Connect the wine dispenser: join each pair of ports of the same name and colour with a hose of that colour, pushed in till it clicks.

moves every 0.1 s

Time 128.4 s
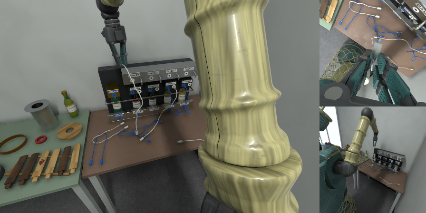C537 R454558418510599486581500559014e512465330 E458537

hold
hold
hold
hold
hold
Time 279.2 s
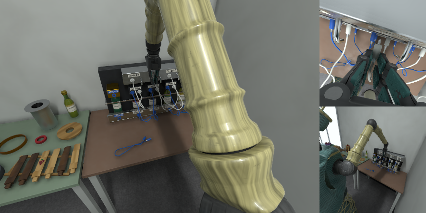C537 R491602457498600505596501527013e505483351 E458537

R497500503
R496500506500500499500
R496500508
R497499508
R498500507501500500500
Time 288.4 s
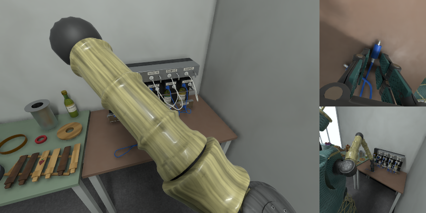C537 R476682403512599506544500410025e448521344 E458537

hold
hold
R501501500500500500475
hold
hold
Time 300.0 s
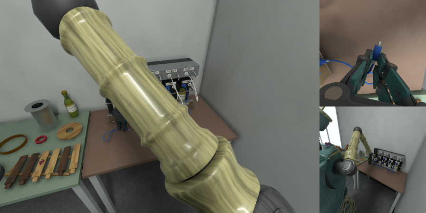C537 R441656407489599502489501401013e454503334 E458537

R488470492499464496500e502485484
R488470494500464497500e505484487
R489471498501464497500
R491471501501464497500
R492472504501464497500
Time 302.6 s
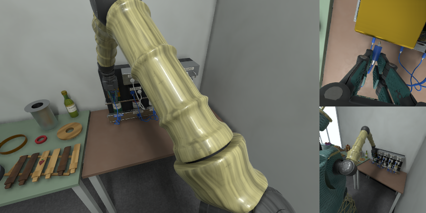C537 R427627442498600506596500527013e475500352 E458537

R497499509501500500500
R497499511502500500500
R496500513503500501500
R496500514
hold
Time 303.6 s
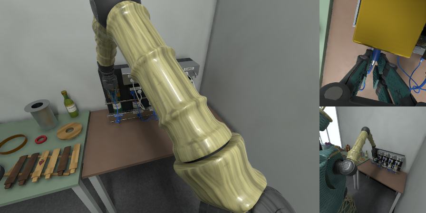C537 R426627444498600507596500527013e474501352 E458537

hold
hold
R501499497499500500511
hold
R501499497500500500500
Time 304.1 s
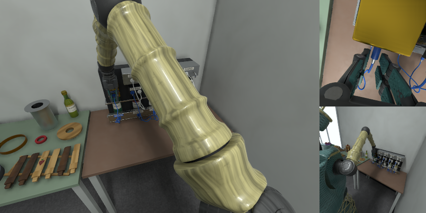C537 R426626444498600507596500527024e474501353 E458537

hold
R500496497
R502489492
R505480483501500500500
R507475473502500501500
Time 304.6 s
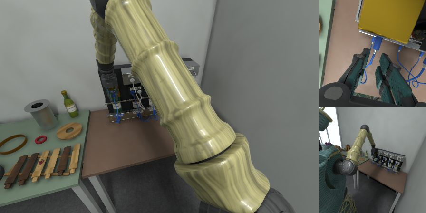C537 R428621439498600508596500527024e475496349 E458537

R509474466504500501526
R510477465504500501500
R509481468503500501500
R507486475
R505491484
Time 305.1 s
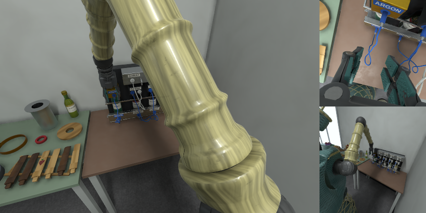C537 R432610423496599514596501527050e480480333 E458537

R502495491500500499500
R501498495
hold
hold
hold
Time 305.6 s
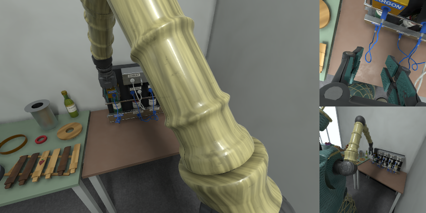C537 R433609421496599514596500527050e480478330 E458537

hold
hold
hold
hold
hold
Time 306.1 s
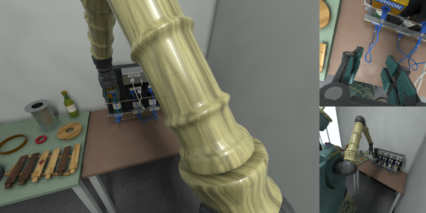C537 R433609421496599514596500527050e480478330 E458537

hold
hold
hold
hold
hold
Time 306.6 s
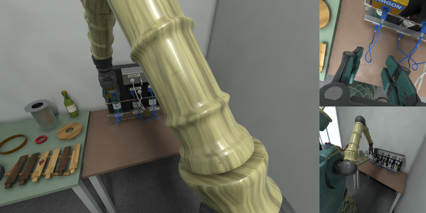C537 R433609421496599514596500527050e480478330 E458537

done
